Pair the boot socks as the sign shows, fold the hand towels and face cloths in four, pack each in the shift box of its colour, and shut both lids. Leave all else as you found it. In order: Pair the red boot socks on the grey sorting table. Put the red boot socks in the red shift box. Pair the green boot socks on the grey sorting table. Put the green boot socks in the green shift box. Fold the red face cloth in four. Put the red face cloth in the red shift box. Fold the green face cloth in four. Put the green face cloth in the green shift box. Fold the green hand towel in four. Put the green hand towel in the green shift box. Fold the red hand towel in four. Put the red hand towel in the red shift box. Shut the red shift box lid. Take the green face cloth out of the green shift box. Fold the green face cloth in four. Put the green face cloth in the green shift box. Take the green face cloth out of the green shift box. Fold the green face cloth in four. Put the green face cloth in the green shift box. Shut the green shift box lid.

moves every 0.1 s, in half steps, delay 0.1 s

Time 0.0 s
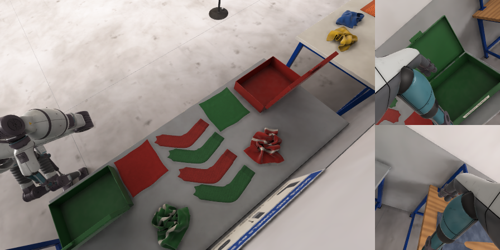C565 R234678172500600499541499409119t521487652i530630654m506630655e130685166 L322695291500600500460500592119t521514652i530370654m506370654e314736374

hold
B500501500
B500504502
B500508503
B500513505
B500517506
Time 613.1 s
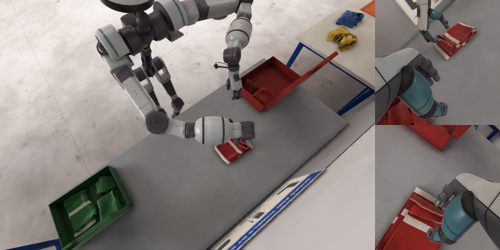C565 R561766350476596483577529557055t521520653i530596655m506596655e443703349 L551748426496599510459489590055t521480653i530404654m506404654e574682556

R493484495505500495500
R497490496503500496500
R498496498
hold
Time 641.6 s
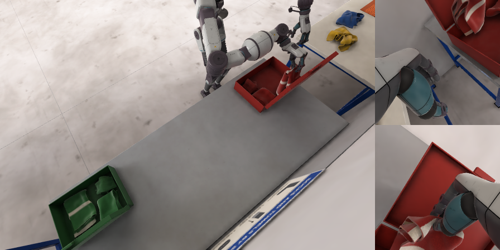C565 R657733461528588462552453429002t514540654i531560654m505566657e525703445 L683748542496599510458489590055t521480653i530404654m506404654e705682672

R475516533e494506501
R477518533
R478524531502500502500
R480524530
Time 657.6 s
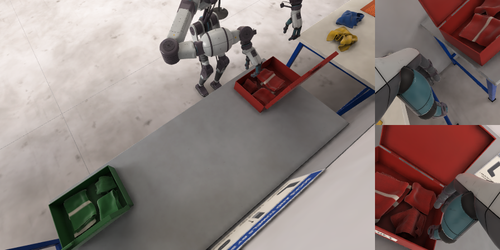C565 R584739470500600500559500419044t522526653i530590655m506590655e453692471 L668748560496599509459490591055t521480653i530404654m506404654e691682690

B485501499
hold
hold
hold
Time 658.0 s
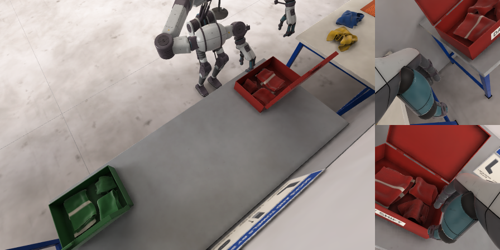C565 R581740474500600500558500419044t522526653i530590655m506590655e450692475 L665748564496599510459490591055t521480653i530404654m506404654e689682693

hold
hold
hold
hold
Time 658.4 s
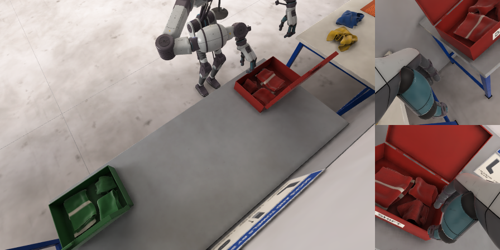C565 R581740474500600500558500419044t522526653i530590655m506590655e450692475 L665748564496599510459490591055t521480653i530404654m506404654e689682693

hold
hold
R513484494t500501501i500498500m500498500
R526464487t500505501i500495500m500495500
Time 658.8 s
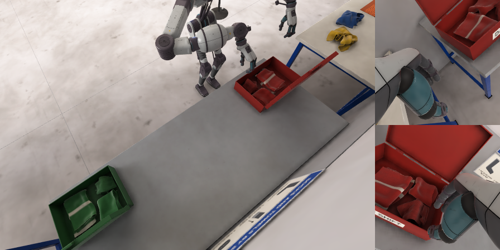C565 R581740474500600500558500419044t522526653i530590655m506590655e451692474 L665748563496599510459489591055t521480653i530404654m506404654e689682693

R543446479502500500500t500505500i500494500m500494500
R554438473t500506500i500495500m500495500
R559434467502498502500t500508498i500495499m500497499
R559434467t500501500i500498500m500499500e568474477
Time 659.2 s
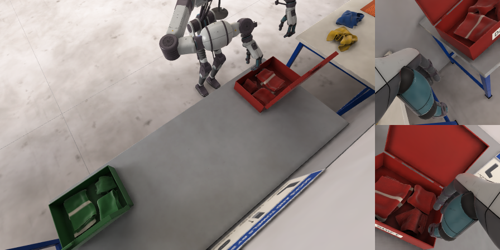C565 R591728469500600501559501419033t522531653i530584655m506584655e463690470 L665748563496599510459489591055t521480653i530404654m506404654e689682693

R559432467t500502500i500498500m500499500e567470479
R559434467502500500500t499498500i500501500e567472483
R561434468
R561436466t500499500i500501500
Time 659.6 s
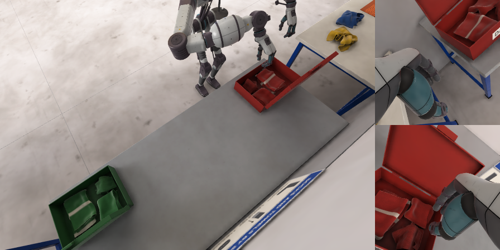C565 R603714462498600503559503419029t522533653i530582654m506583655e478683466 L665748563496599510459489591055t521480653i530404654m506404654e689682693

R561440464502500502500
R561440464
R564440462502500502500
R564442462502500502500e573462498
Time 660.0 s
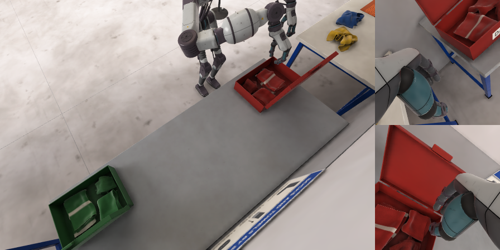C565 R617700455497600505559506419030t521532653i530583655m506583655e494678464 L665748563496599510459489591055t521480653i530404654m506404654e689682693

R564442462502500500500e575458500
R564444462502500500500e572462503
R557452463502500502500e568468507
R551456468502500500500e559470508
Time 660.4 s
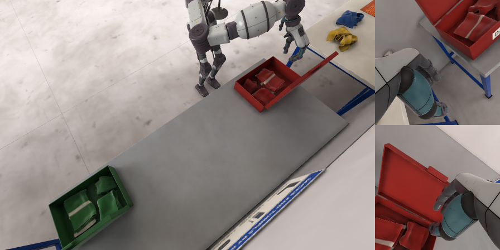C565 R630688447494600508559510420030t522532653i530583655m506583655e510669465 L665748564496599510459489591055t521480653i530404654m506404654e689682693

R537470477
R526482483500500500500
R513488490
hold
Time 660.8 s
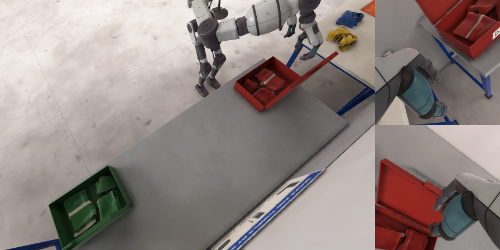C565 R638682442493599509559511420030t522532653i530583655m506583655e518666466 L665748563496599510459489591055t521480653i530404654m506404654e689682693

hold
hold
R509496493
R520490485502500500500
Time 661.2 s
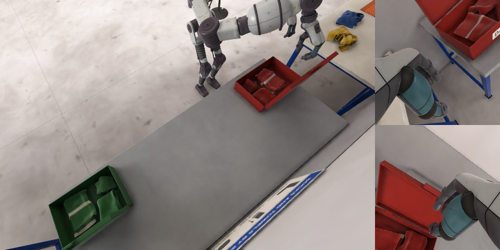C565 R638682442494599509559511420030t522532653i530583655m506583655e518665467 L665748563496599510459489591055t521480653i530404654m506404654e689682693

R533488476502500502500
R542490471502498502500
R545492468504500503500
R545496466504500503500
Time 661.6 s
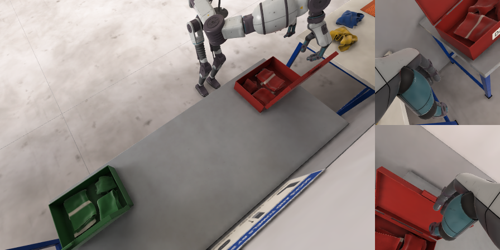C565 R646679435492599512559514420030t522532653i530583655m506583655e529662469 L665748564496599510459489591055t521480653i530404654m506404654e689682693

R543500465
R541506465500500502500e550484521
R536510468e546484518
R532512472500500500500
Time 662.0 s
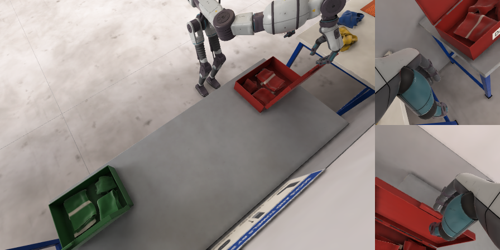C565 R655680428490599513559517421030t522532653i530583655m506583655e541659474 L665748563496599510459489591055t521480653i530404654m506404654e689682693

R521514479
R514510486
R507506493
hold
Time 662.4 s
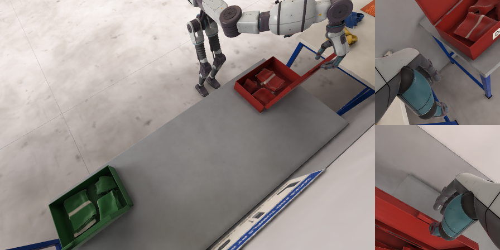C565 R659682425490599514559517421030t522532653i530583655m506583655e545659476 L665748563496599510459489591055t521480653i530404654m506404654e689682693

hold
hold
R500506500
R500514500
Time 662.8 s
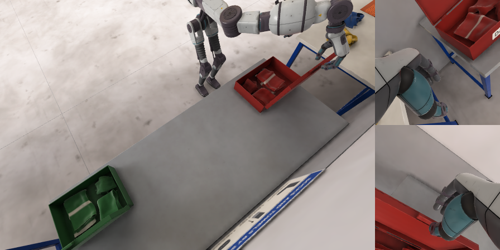C565 R659682425490599513559517421030t522532653i530583655m506583655e545659476 L665748564496599510459489591055t521480653i530404654m506404654e689682693

R500522500
R498524502502500500500
R498526502
R500524502
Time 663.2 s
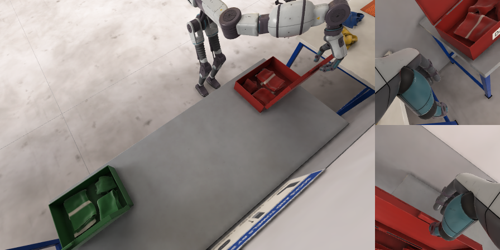C565 R658688425490598514559517421030t522532653i530583655m506583655e544662475 L665748563496599510459489591055t521480653i530404654m506404654e689682693

R499524504
R497520504
R498516502
R498510500
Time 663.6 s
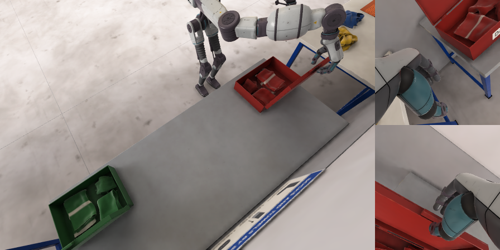C565 R658692426490598514559517421030t522532653i530583655m506583655e543665474 L665748564496599510459489591055t521480653i530404654m506404654e689682693

hold
hold
hold
R497498506498500500500
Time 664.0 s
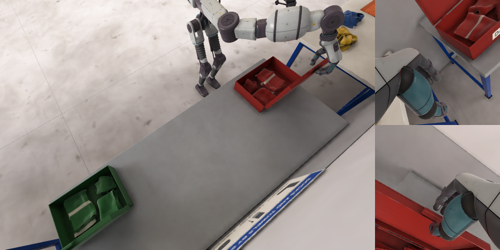C565 R658693426490598514559517421030t522532653i530583655m506583655e542665474 L665748563496599510459489591055t521480653i530404654m506404654e689682693

R492498511494500497500
R488496517493502495500
R483496522493502495500e460504485
R483496524493500495500
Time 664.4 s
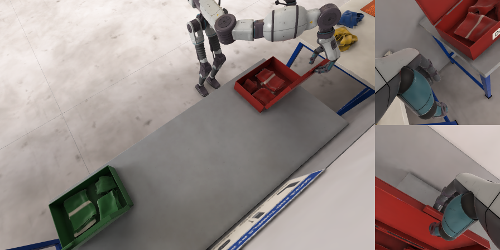C565 R656692429493599509558511420030t522532653i530583655m506583655e536667472 L665748563496599510459489591055t521480653i530404654m506404654e689682693

R483496524495500495500
R485498522497500496500
R485498522494500497500
R485498522494500497500m499500499
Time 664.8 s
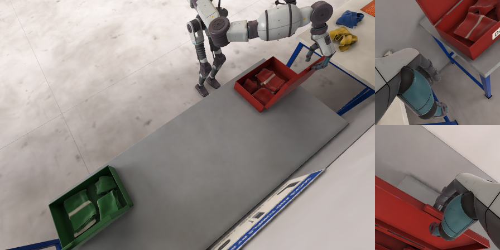C565 R653692434496600504559505419030t522532653i530583655m506583655e529669469 L665748563496599510459489591055t521480653i530404654m506404654e689682693

R483498524495500495500
R483500524497500496500
R483500524496500497500
R483500522494500497500
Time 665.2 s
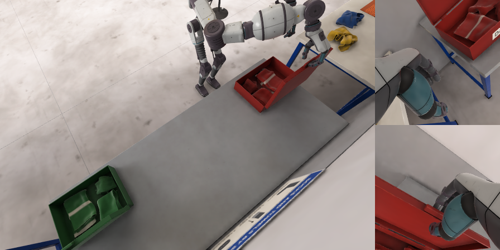C565 R649691438500600500559500419031t521532653i530583655m505584654e522671467 L665748563496599510459489591055t521480653i530404654m506404654e689682693

R485502524495500495500m501500501
R483502522495498495500e471502494
R483502522494498497500
R483502522494500497500
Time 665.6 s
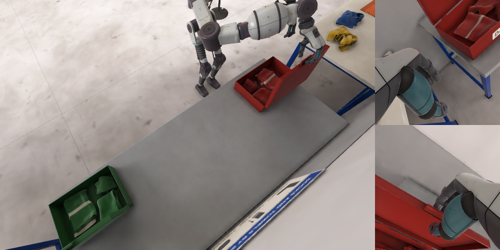C565 R646691443503600495559494420031t521532653i530583655m506584655e516672466 L665748563496599510459489591055t521480653i530404654m506404654e689682693

R483506524497500496500
R485504522497500496500
R485506520494500497500
R485506520494500497500
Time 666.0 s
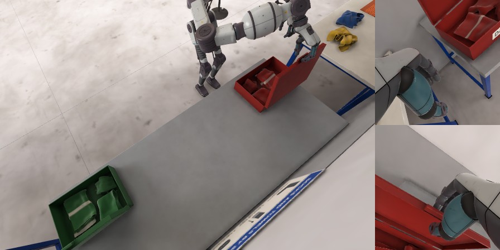C565 R642692448506599491559489420031t521532653i530583655m506584655e511674465 L665748563496599510459489591055t521480653i530404654m506404654e689682693

R487506519496500497500
R492504513498500498500
R495504507498500500500
hold
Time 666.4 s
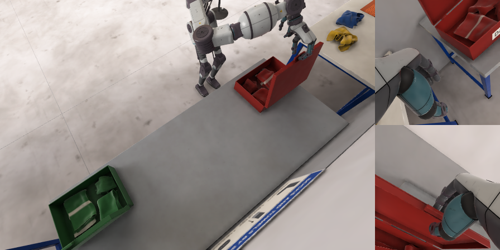C565 R640693451508599488559486420030t521532653i530583654m506584655e508675465 L665748564496599510459489591055t521480653i530404654m506404654e689682693

hold
R500502500
hold
R500502498
R503500492504500503500
R508500487508500503500
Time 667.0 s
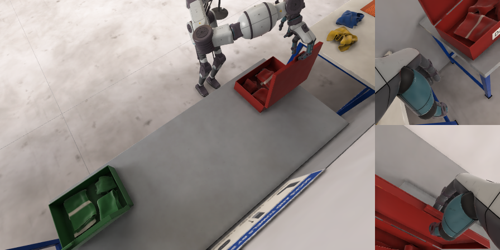C565 R640693451508599489559487420030t521532653i530583654m506584655e509675465 L665748564496599510459489591055t521480653i530404654m506404654e689682693

R508502485511500508500
R508506487513500510500i500501501e522486503
R508512489515500510500e522488503
R505520495515500510500i500503501m499500500
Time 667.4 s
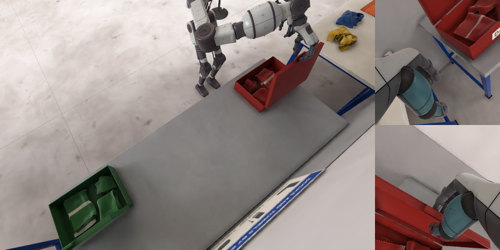C565 R642692449502600498559497420029t522532653i530580654m506583655e513672466 L665748564496599510459490591055t521480653i530404654m506404654e689682693

R495524505507500507500i500504501m499501500
R488528515498500502500i500506501
R483530520494500497500i500508502
R483530522496500497500i500510502m500504501
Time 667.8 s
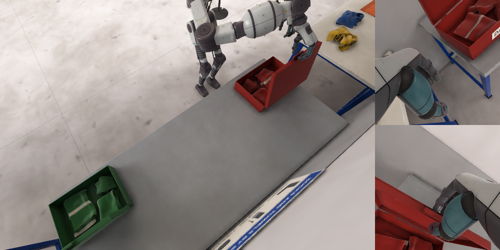C565 R639693452503600497559496420026t521532653i530578653m505581653e511674465 L665748564496599510459489591055t521480653i530404654m506404654e689682693

R483532522496500499500i500511503
R483532520496500499500i500512503m500505502
R485534520494500499500i500512503
R485536520494502499500i500513503e478512497
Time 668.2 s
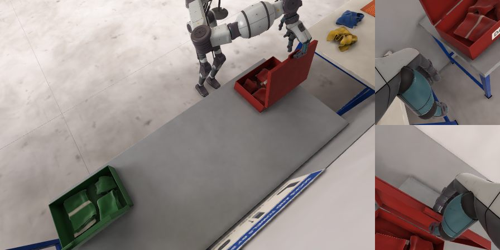C565 R635695457507599492559489420028t522532653i530579654m506583654e505676465 L665748564496599510459490591055t521480653i530404654m506404654e689682693

R485538520496502499500m500504502e478510499
R485538518496500499500i500514503
R486540516494500499500
R486542516494500499500i501514502
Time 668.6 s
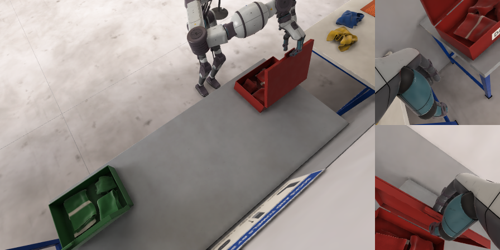C565 R631697463512598486558482421029t522532653i529581654m506584654e500678465 L665748564496599510459490591055t521480653i530404654m506404654e689682693

R486542516496500499500
R488542517496502499500i501514502
R488544515496502499500i501514502
R490544515496500499500i500514503m500501501
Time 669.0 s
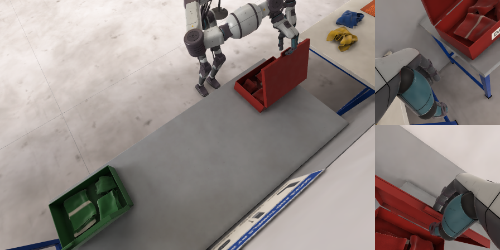C565 R627700468516597480557474422031t522532653i530582654m506584654e495681465 L665748564496599510459490591055t521480653i530404654m506404654e689682693

R490546513496500499500
R490548513496500499500
R490548513496502499500e488516500
R491550511496502499500
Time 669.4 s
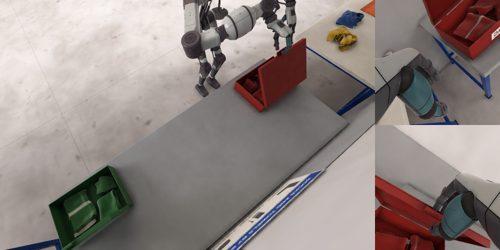C565 R624704473521594474556467424030t522532653i530582654m506584655e491684465 L665748564496599510459490591055t521480653i530404654m506404654e689682693

R493550509496502501500m500501501
R493550507496500501500i501515503m500501501
R493550507496500499500
R493550507496502499500m500501500
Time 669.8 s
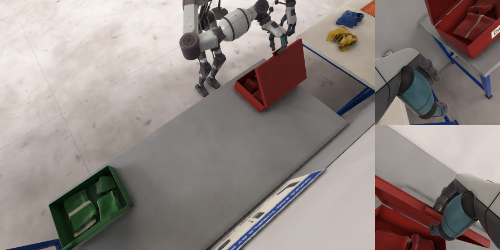C565 R620709478526591468554459427031t522532653i530583655m506585656e488688466 L665748564496599510459490591055t521480653i530404654m506404654e689682693

R493548507496502499500
R495546509494502499500m500499499
R493542509494502499500i501513501e495516505
R493542509494502499500e492516503
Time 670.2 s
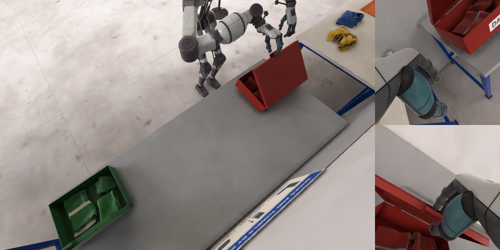C565 R618714481528589463552454428032t522532653i530585656m506584655e485693467 L665748564496599510459490591055t521480653i530404654m506404654e689682693

R493540509494500497500m500499500
R493544509494500497500i500511501
R495542507492502499500
R495542505494502499500
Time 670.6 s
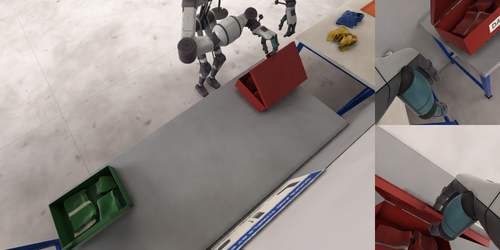C565 R615720485532584457550446432030t522532653i530583654m506583655e483697468 L665748564496599510459490591055t521480653i530404654m506404654e689682693

R497540504494502497500
R498536502496502497500
R500530500498502500500
R503524496498502502500e502506500
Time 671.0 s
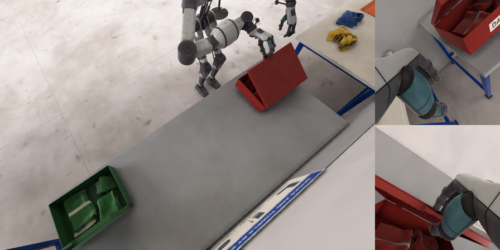C565 R613724487535582455548443434030t522532653i530583654m506583655e482702469 L665748564496599510459490591055t521480653i530404654m506404654e689682693

Re504500499
R505514491i501514503
hold
hold
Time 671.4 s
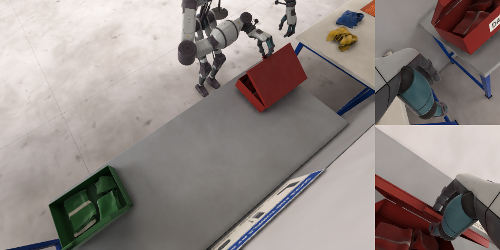C565 R613725488535582454548442434030t521532653i530583655m506583655e482701469 L665748564496599510459490591055t521480653i530404654m506404654e689682693

hold
R508512489
Ri500512502
R508512489500500500500
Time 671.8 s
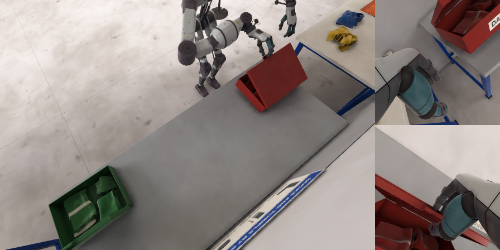C565 R613725488535582454548442434031t521532653i530584655m506583655e482701469 L665748564496599510459490591055t521480653i530404654m506404654e689682693

R508512489498500500500
R505512491498502500500
R505510491496502499500i500511502
R505510491496502497500
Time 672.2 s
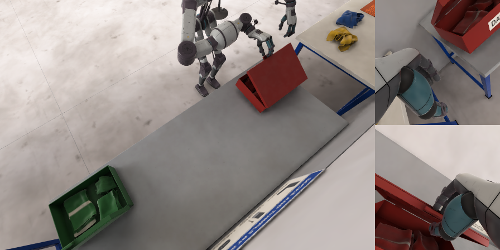C565 R613725488536579451547439436031t521532653i530585655m506583655e481702469 L665748564496599510459490591055t521480653i530404654m506404654e689682693

R506510489496502497500
R506512489496502497500
R506512489494502499500i500510501
R506510489494502499500
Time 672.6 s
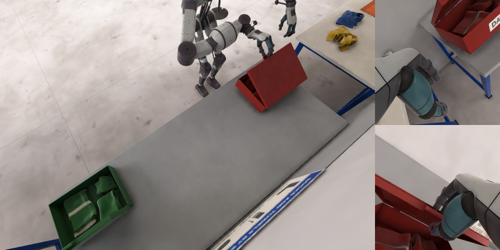C565 R613725488539576448545435439031t521532653i530585655m506583655e481704470 L665748564496599510459490591055t521480653i530404654m506404654e689682693

R506510489496502497500i500509501
R504512488496502497500
R504512488496502499500
R506512489496502499500
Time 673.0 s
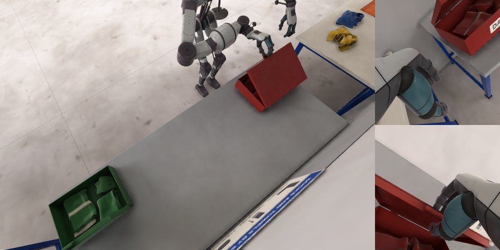C565 R613725488541572445543431442031t521532653i530584655m506583655e481705470 L665748564496599510459490591055t521480653i530404654m506404654e689682693

R506512489496502497500i500509502e502500500
R506512489496502497500
R506510487496502499500
R506512489496502499500
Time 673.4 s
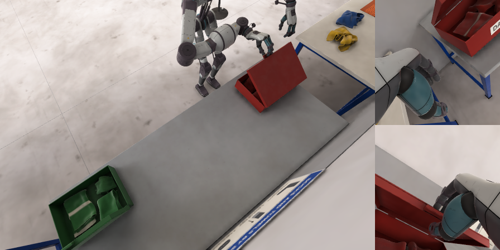C565 R613724488544568441541427445031t521532653i530585655m506583655e480706471 L665748564496599510459490591055t521480653i530404654m506404654e689682693

R506512489496502499500i501508501
R506512489496502499500i501507501
R506512487496502497500
R506512489496502497500
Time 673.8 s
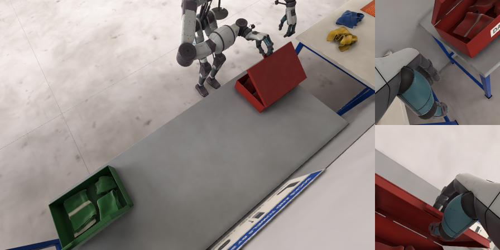C565 R613724488546565439538424448031t521532653i530585655m506583655e480707471 L665748564496599510459490591055t521480653i530404654m506404654e689682693

R506512489496502499500i500506501m500500499
R506512487496502499500
R506514487496502499500
R506514487498502500500i499506502
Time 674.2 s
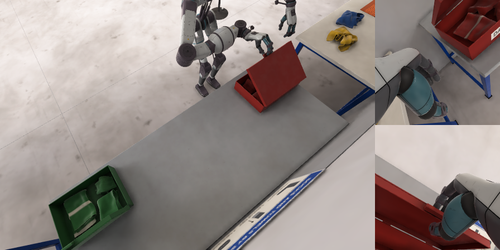C565 R612724488548560436536420452032t521532653i530585654m506584654e480708472 L665748564496599510459490591055t521480653i530404654m506404654e689682693

R506514487498502500500i499505502m500499500
R506512487496502499500
R506512487496502499500i499504501m500498500
R506512487496502497500
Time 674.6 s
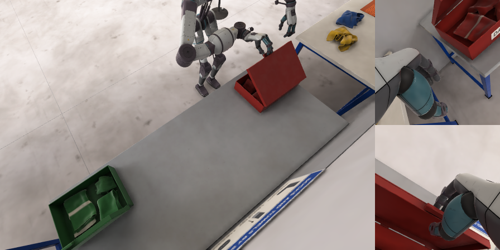C565 R613724488550556434534417455032t522532653i530585655m506584654e479710472 L665748564496599510459490591055t521480653i530404654m506404654e689682693

R504512488496502497500
Ri500504501m500498500e506500499
R504508488498504500500
R504508488498504500500m500498500
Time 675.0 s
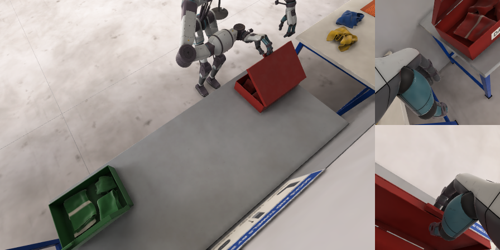C565 R613724488551553432532415458031t522532653i530584655m506584655e480710472 L665748564496599510459490591055t521480653i530404654m506404654e689682693

R503508490500502500500i500504501
Ri500503501
hold
Ri499500500
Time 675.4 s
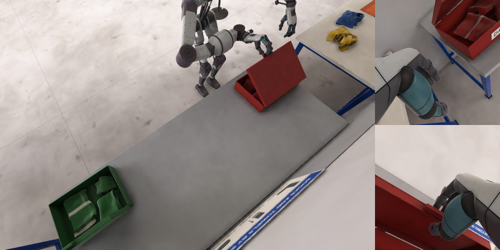C565 R613725488551552431531415458030t522532653i530587656m506578652e480711472 L665748564496599510459490591055t521480653i530404654m506404654e689682693

Ri500497499m500504502
Rm500506503
R503504494500500500500m500507503
R503502494m499508503
Rm499509503
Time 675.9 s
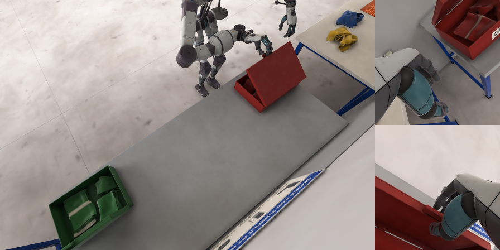C565 R613725488550552431531415458029t521532653i530584655m506579653e480711472 L665748564496599510459490591055t521480653i530404654m506404654e689682693

R501500496i500499500m499509504
R500498498
R500498498
R500498498m500505502
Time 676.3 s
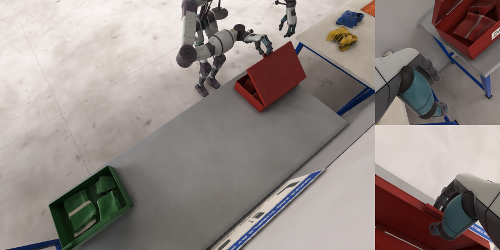C565 R612724488550552431531415458031t522532653i530583655m506584655e480711472 L665748564496599510459489591055t521480653i530404654m506404654e689682693

R500498498
R500496502m500498499
Rt500503500m500496498
R497496504m500495498
